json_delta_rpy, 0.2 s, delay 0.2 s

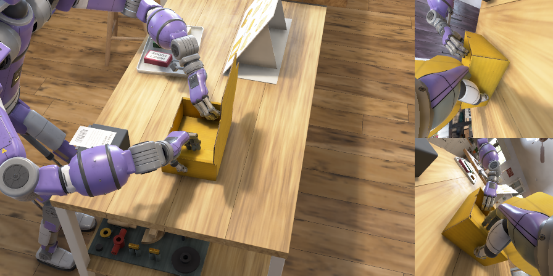R 599 -111 57, 38 25 -89, 0 96 27, 54, tips 15 13 124, 21 84 126, 4 80 125, -12 81 122. L 623 126 27, 66 2 -75, -5 100 -2, 5, tips 17 -50 123, 21 -69 125, 4 -70 125, -12 -71 122. Base. Camera 862 -976 1088, -16 67 -72, 97 24 1

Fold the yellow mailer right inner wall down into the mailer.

{"right": {"position": {"x": 1.8, "y": -1.0, "z": -2.2}, "rotation": {"roll": -1.4, "pitch": 0.0, "yaw": -0.1}, "grip": 0.54, "index": {"index_x": -0.3, "index_y": -1.2, "index_z": -0.3}}, "left": {"grip": 0.00}}
